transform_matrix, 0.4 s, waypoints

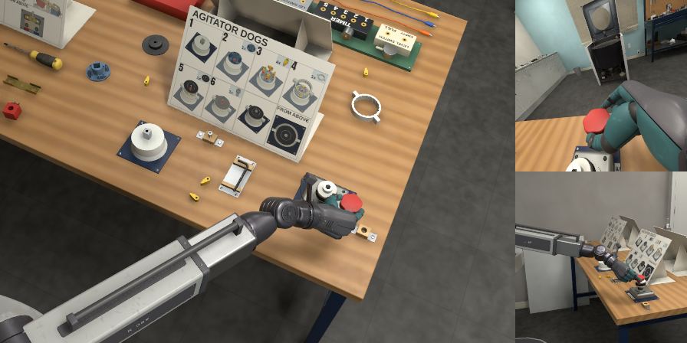R 779 -272 136, 82 1 -57, 0 -100 -2, 25, tips 15 13 122, 14 75 123, 7 32 71, -8 28 65, -17 31 57. Camera 64 -391 1377, 45 25 -86, 58 -81 7
matrix: 0.570 0.001 0.822 0.779 -0.013 -1.000 0.010 -0.272 0.822 -0.016 -0.570 0.136; gripper: 0.025; thumb: 0.015 0.013 0.122; index: 0.014 0.075 0.123; middle: 0.007 0.032 0.071; ring: -0.008 0.028 0.065; little: -0.017 0.031 0.057

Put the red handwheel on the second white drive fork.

matrix: 0.568 0.009 0.823 0.772 -0.012 -1.000 0.020 -0.253 0.823 -0.021 -0.568 0.148; gripper: 0.010; thumb: 0.016 0.027 0.120; index: 0.016 0.058 0.121; middle: 0.007 0.032 0.070; ring: -0.008 0.029 0.063
